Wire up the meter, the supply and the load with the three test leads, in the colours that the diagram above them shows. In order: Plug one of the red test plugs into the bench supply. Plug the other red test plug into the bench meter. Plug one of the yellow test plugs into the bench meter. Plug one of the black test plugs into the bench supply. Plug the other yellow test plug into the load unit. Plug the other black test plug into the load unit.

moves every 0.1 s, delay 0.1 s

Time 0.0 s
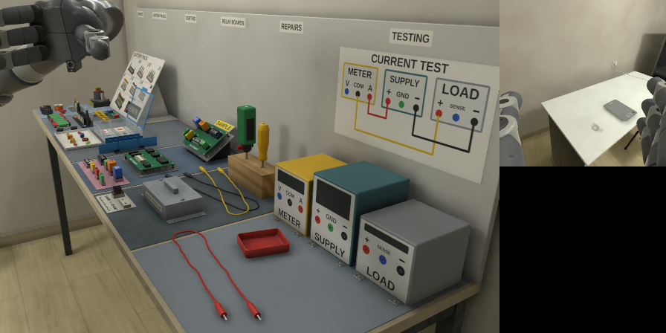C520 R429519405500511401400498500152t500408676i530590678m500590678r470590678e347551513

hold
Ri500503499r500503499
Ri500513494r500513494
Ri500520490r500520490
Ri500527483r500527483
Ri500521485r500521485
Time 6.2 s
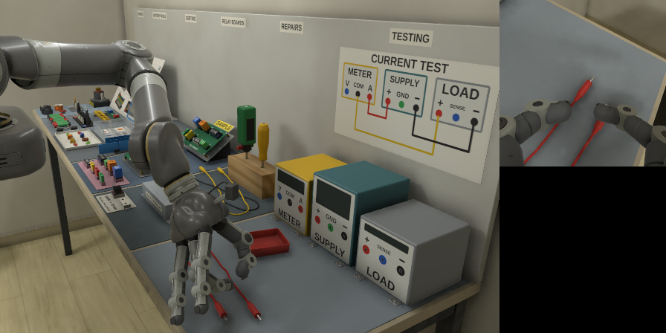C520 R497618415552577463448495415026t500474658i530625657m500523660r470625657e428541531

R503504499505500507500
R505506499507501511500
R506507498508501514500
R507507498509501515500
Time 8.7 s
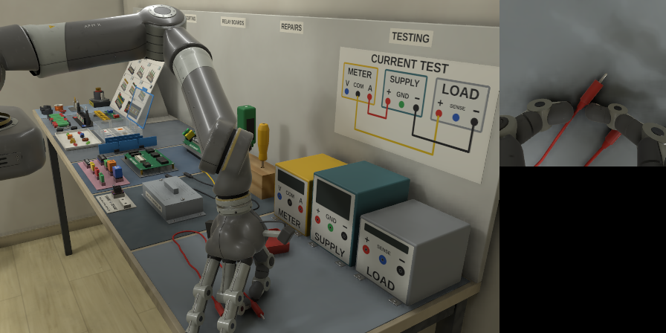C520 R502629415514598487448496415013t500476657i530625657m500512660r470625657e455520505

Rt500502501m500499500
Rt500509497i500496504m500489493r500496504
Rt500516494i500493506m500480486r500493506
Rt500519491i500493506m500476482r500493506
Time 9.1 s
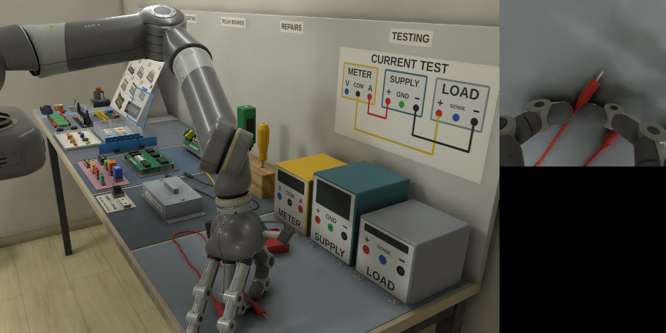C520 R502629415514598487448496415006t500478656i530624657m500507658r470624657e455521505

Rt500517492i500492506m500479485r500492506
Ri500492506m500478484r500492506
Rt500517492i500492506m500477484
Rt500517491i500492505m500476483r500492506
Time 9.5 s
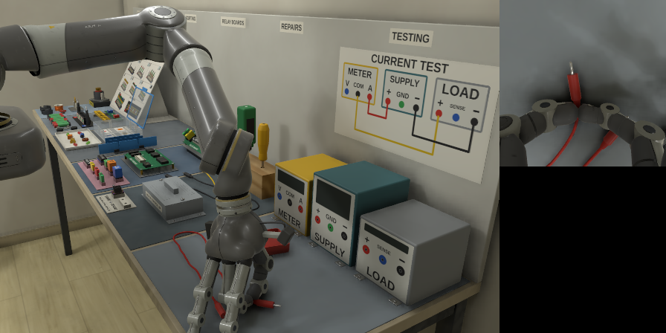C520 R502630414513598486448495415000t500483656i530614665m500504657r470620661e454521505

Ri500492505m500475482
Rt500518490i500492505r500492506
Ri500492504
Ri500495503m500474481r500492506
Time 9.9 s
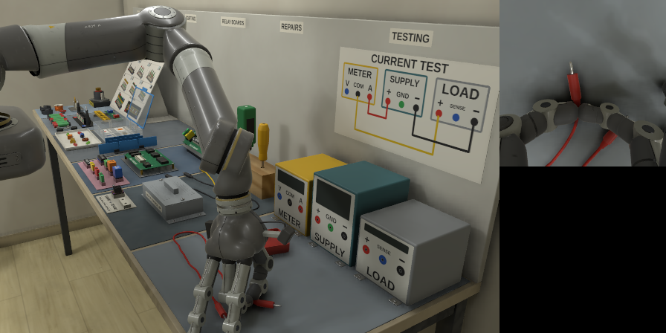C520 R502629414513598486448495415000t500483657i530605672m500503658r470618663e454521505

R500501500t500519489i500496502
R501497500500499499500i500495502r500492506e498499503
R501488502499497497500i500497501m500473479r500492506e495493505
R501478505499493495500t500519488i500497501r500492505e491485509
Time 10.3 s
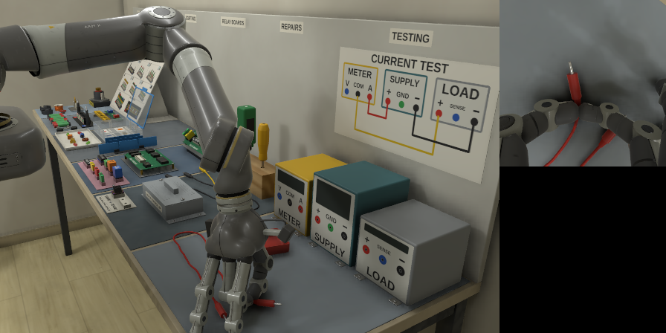C520 R502628414514598485449494414000t500484658i530598675m500504660r470613667e454521506

R503468510497489492500t500516490i500495502m500477483r500492505
R505464515496485489500t500513493i500494502m500481488r500492505
R508466524495481487500t500514492i500497501m500479486r500493504
R511471531495479486500t500516490m500477483r500497502e473484522
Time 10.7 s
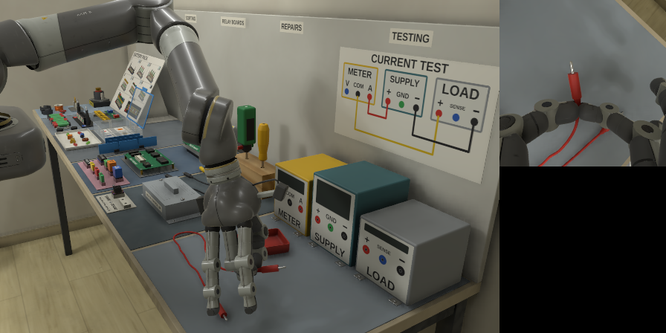C520 R504614420530594484466495406000t500484659i530593677m500504660r470603673e447512512

R514479537497478485500t500518488i500502500m500474480r500499500e475495523
R517488540498478484500t500520487m500472478e480502519
R519498542500479485500i500501500e487510514
R521506542501478487500r500498501
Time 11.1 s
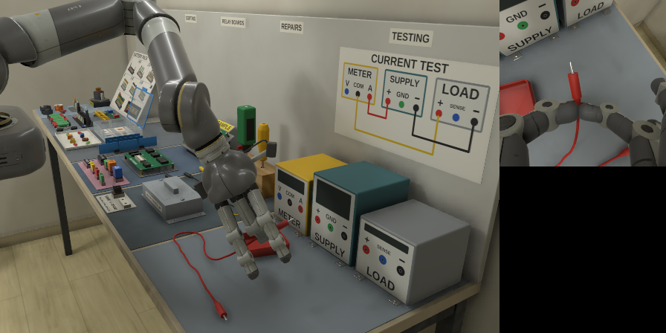C520 R512606437555584494498495400000t500484659i530595677m500504660r470600674e436508522

R522516538501478490500m500472477r500497501
R522523534502479493500
R519526528502481496500r500497501
R516524520502484499500r500497501
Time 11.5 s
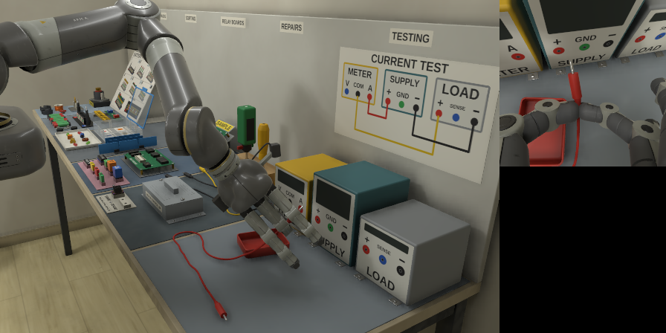C520 R521613454564575515529494405000t500484659i530594677m500504660r470597675e437516524

R511519512501489500500
R506513506501493500500
R502506503t500518488m500474480
Rt500515490i500497501m500478484r500496502
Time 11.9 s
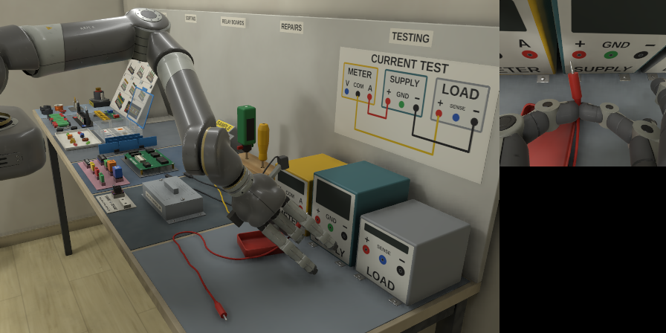C520 R526619459561575525543495410000t500484659i530594677m500504660r470595676e442522520

Rt500512493i500496501m500483489r500494503
Rt500511494m500485491r500497501
R500500500499500501500i500501500r500501500
R499500499498501504500i500503499m500485490r500503499e497499503
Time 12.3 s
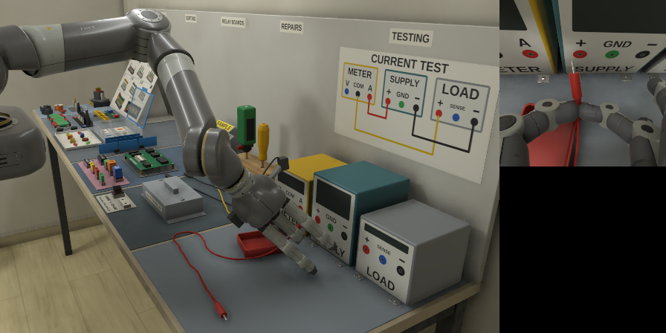C520 R526620459561575525543495410000t500484659i530590678m500504661r470590678e443523519

R498498498497502506500r500503499
R497497496496503510500
R495496496494504513500i500501499r500501499
R495495495493505514500t500512493m500484489r500501499
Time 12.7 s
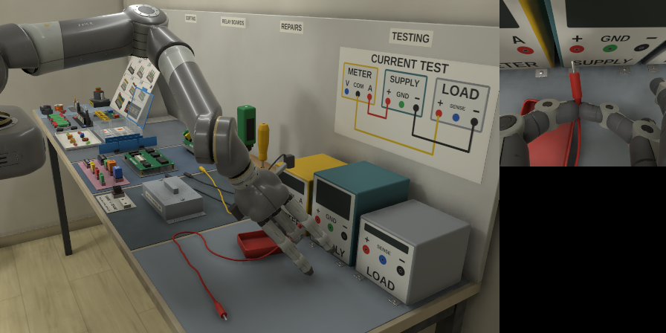C520 R524619457552583519541495409000t500484659i530593677m500504661r470593677e442520520

R496495495494505514500t500514491m500481486
R496497496496503511500t500515490i500501500m500478484
R498497496497502507500t500517489m500476482
R499499498498501504500t500516489m500477483
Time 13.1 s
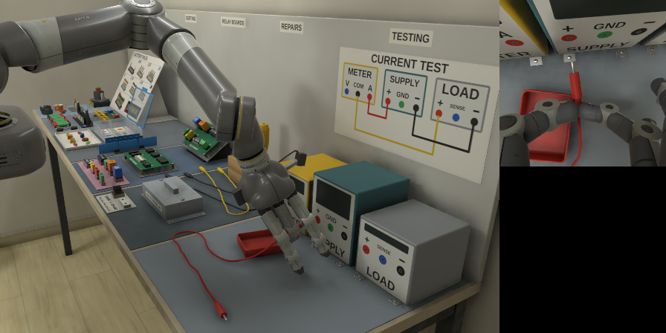C520 R522618455537592510536495407000t500484659i530594676m500504661r470594676e440516521

R499500500t500513492i500496502m500482487r500497502
Rt500511493i500497501m500485490r500498501
Ri500499500r500499500
Ri500501499r500501499
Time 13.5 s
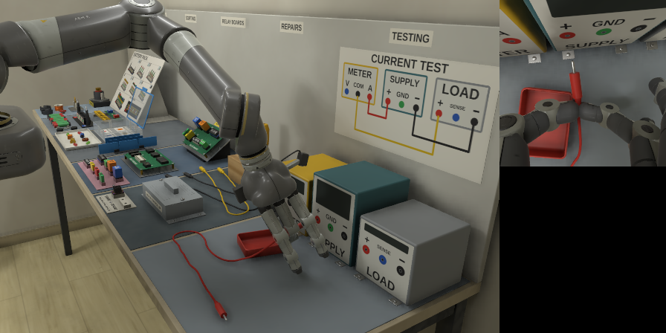C520 R522617455535593508536495407000t500484659i530592678m500504661r470592677e440516521

R501499501499500503500i500502499
R502498501498500506500
R503497502497500508500r500501500
R503497502496500510500i500501500
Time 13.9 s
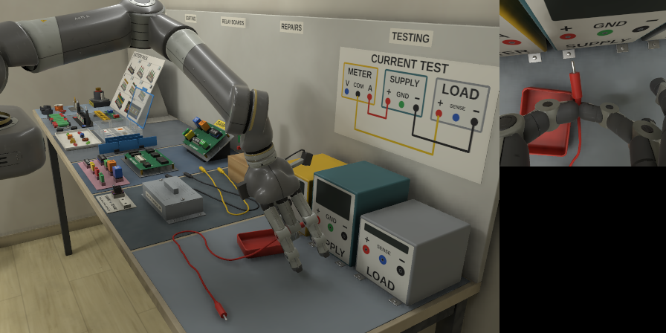C520 R522617455529595506536495407000t500484659i530593677m500504661r470593677e441515520

R503497502496499509500m500484489r500501500
R502498501497499506500
R501499501499500503500m500485490
hold
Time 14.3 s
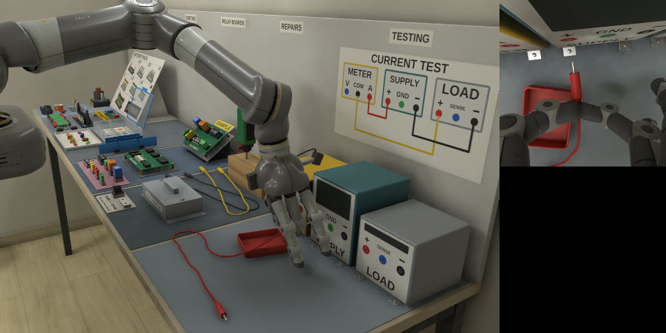C520 R523616456518598502537495407000t500484659i530594677m500504661r470595676e442516519

hold
R500499500
R501498501499500501500
R503498502499500503500
R506498504499499503500e503505498
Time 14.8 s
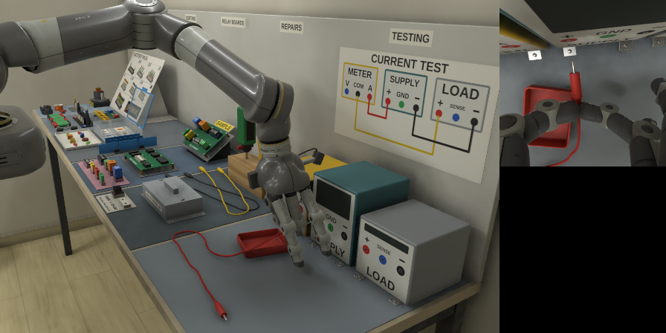C520 R523616456517598501537495407000t500484659i530594677m500504661r470595676e442516519

R509498505499499503500
R509499506
R508500505
R505500503
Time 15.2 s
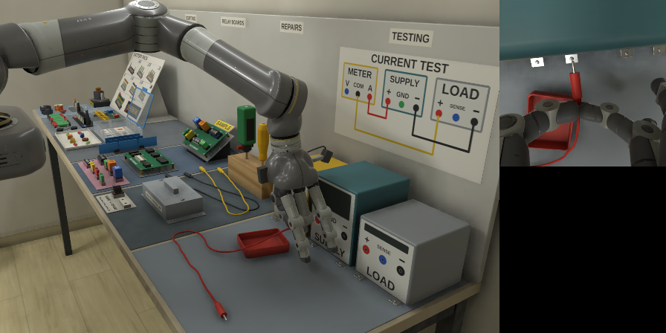C520 R527615458513599500538495408000t500484659i530594677m500504661r470595676e444518518

R503500502
hold
hold
R501500502
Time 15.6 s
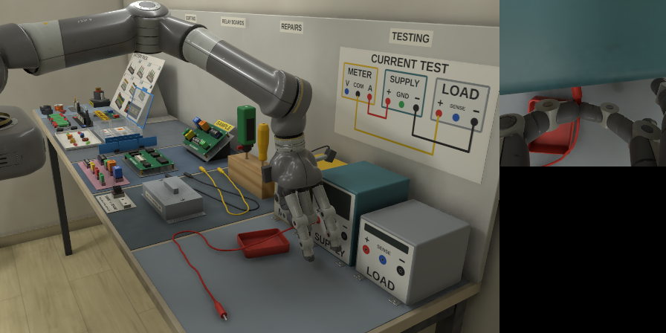C520 R528615459513599500538495408000t500484659i530594677m500504661r470595676e444518517

R503500503
R505500504m500484489
R507500505t500513491m500481486
R509500506t500515490m500478484
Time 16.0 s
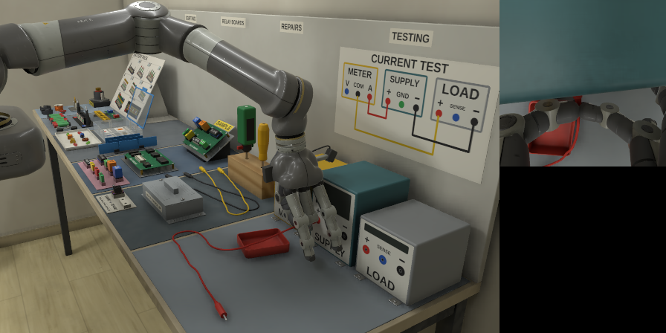C520 R529615460513599500538495408000t500484659i530594677m500504661r470595676e444518517

R510499507t500517489m500476482
R510499508t500519487m500473479
R510500508t500520486m500471476
hold
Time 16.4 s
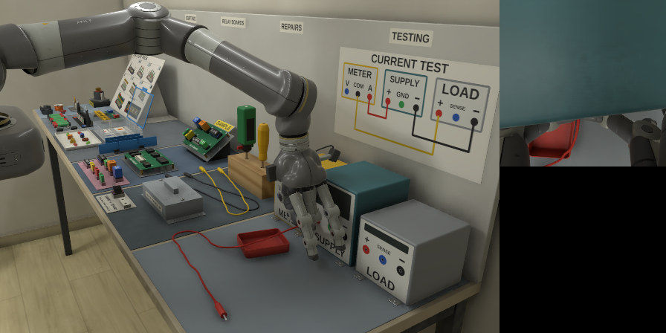C520 R531615461513599500538495408000t500485659i530594677m500504661r470595676e445519516

hold
R505500504
R503500503
R501501502
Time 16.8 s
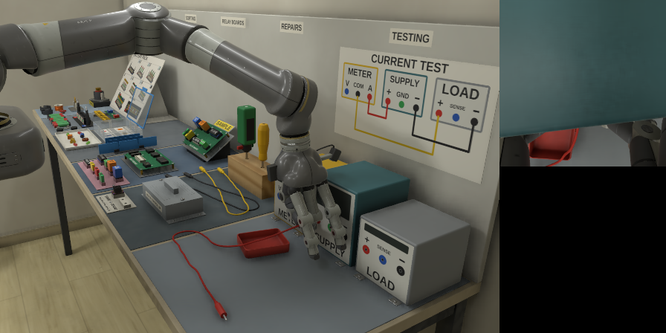C520 R531615461513599500538495408000t500485659i530594677m500504661r470595676e445519516

R499501501i500501500m500471477
Rt500515490i500508496m500480484r500508496
Rt500505496i500517491m500498494r500519490
Rt500497499i500526483m500511499r500522486
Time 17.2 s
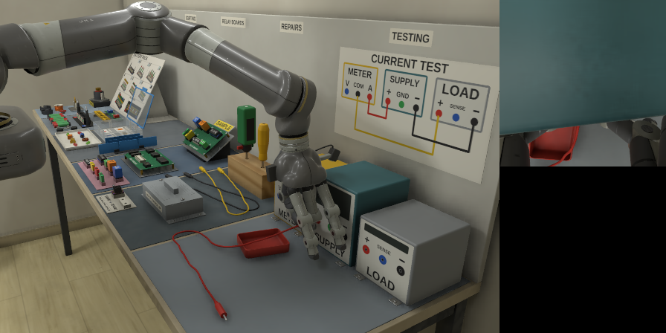C520 R530615461513599500538495408000t500485659i530597676m500504661r470596676e445518517

R500500500t500496499i500521485m500512499r500520486
Rt500495500m500512501
Rt500497500i500506495m500505501r500510492
Rt500499500r500505496
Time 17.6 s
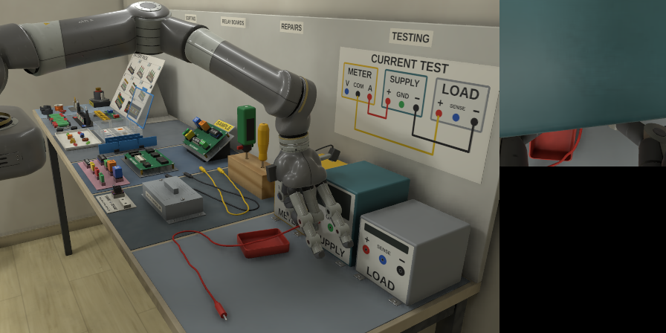C520 R531615461513599500538495408011t500482658i530622659m500516660r470619662e445519517

R499500499m500499500r500503497
R496498497500502499500
R492495494501505497500t500499500m500501500e493500507
R486491490502509493500m500501500r500503497
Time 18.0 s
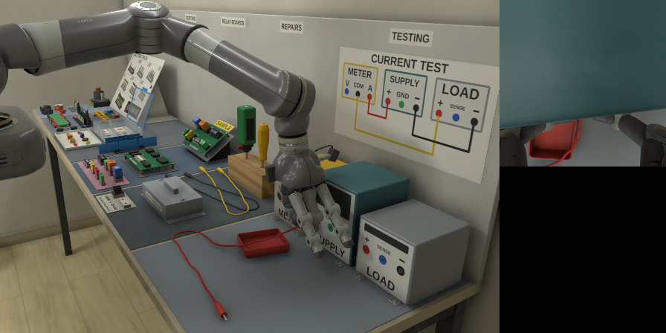C520 R530615460514599500537495407013t500481658i530625657m500517660r470622659e444518517

R480489484503513490500r500504496
R475488479503517487500
R473490475503520485500t500499500m500501500e478501519
R472493474501521484500
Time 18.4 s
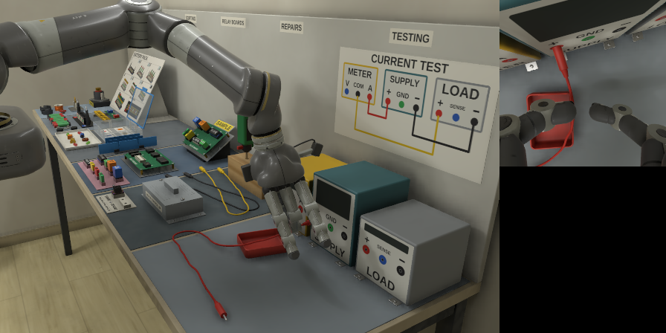C520 R522610454528596500517495402014t500480658i530625657m500518660r470622660e437515523

R472496473499521483500
R471498472498522484500
R471500470497522485500
R471502469496523488500
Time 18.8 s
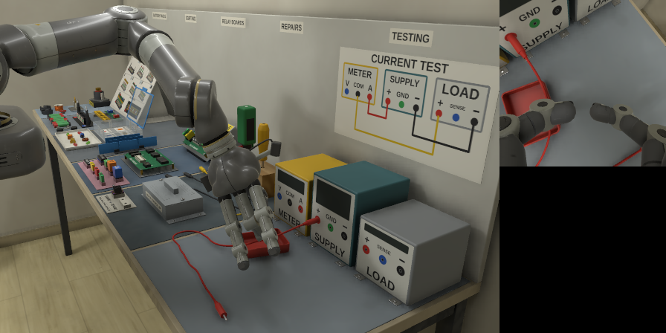C520 R509608441550586487483495402016t500479658i530625657m500519660r470622660e426522532

R471504468496524491500
R471508468498526495500e486517507
R472512468499526499500e498504501
R476515472500524501500
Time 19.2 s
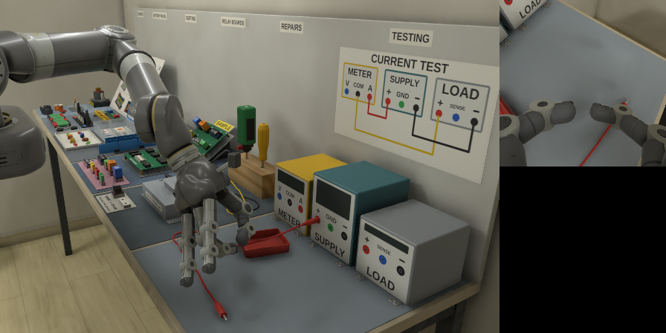C520 R496609426552577464447496415016t500479658i530625657m500519660r470622660e418533538

R481516478500520502500
R488514486500514502500
R494510493500509501500
hold
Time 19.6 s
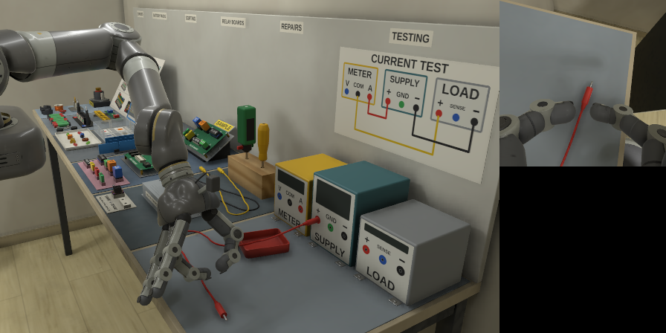C520 R487616416538578450424495435016t500479658i530625657m500519660r470622660e421531536

R500501500
R500500500
hold
R500501500501500501500
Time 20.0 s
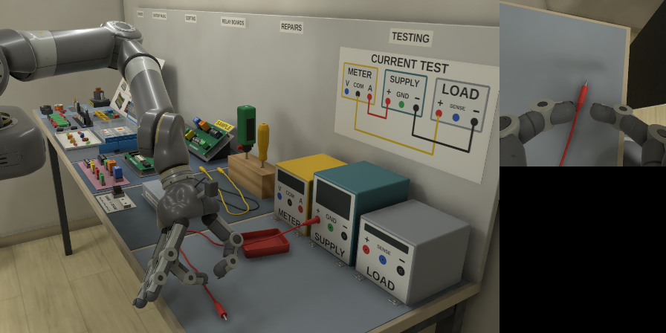C520 R486617415536578449422495438016t500479658i530625657m500519660r470622660e422530535

R500502500502500502500
R501503500504501503500
R501505499508501506500
R501507498511501509500
